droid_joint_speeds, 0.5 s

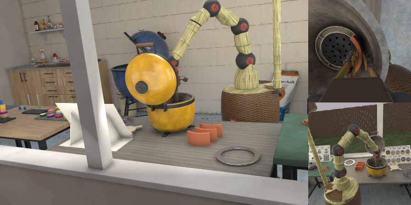R joints 30 8 35 100 0 37 38, 466 -249 139, 0 0 -100, -92 -39 0, 21. Torso joints 193. Base. Camera 1833 1170 671, -62 -74 -25, -75 66 -11

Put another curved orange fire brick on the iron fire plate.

[0.00, -0.04, -0.03, 0.01, 0.00, 0.07, 0.00, 0.81, 0.000, 0.000, 0.000, 0.000]
